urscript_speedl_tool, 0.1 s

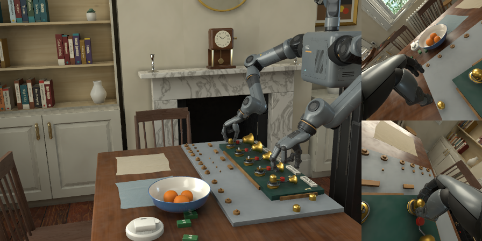R 248 569 1845, 0 100 0, -91 0 42, 21, tips 14 28 123, 25 65 126, 6 66 125, -14 43 56. L 357 472 1195, 0 100 0, 98 0 18, 63, tips 17 -7 124, 27 -86 125, 6 -87 125, -13 -40 67. Base. Camera 654, -1 24 97, 100 3 0

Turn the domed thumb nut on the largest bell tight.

speedl(in_tool([0.000, 0.000, 0.000, 0.00, 0.00, 0.00]), a=5) # right
rq_move(190) # right
set_thumb([-0.006, -0.013, -0.001]) # right
set_index([0.001, 0.011, 0.001]) # right
set_middle([0.000, 0.014, -0.001]) # right
set_ring([0.000, 0.000, 0.000]) # right
speedl(in_tool([0.000, 0.000, 0.000, 0.00, 0.00, 0.00]), a=5) # left
rq_move(88) # left
set_thumb([0.000, 0.000, 0.000]) # left
set_index([0.000, 0.000, 0.000]) # left
set_middle([0.000, 0.000, 0.000]) # left
set_ring([0.000, 0.000, 0.000]) # left
set_base([0.000, 0.000, 0.00])
